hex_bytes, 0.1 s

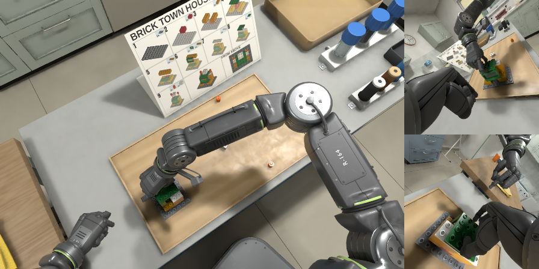R -110 799 157, 5 100 5, -80 6 -59, 23, tips 13 14 91, 13 63 92, 6 37 55, -8 35 48, -18 35 44. L -223 757 62, 20 95 25, -37 31 -87, 0, tips 17 -37 68, 15 -39 104, 5 -37 62, -8 -34 55, -19 -32 50. Base. Camera 1733, 1 93 38, 100 -1 0

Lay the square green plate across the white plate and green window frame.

8027FE80E800800800E66800800800800800800800800800800800800800800800800800800800800800FFF800800800800800800800800800800800800800800800800800800
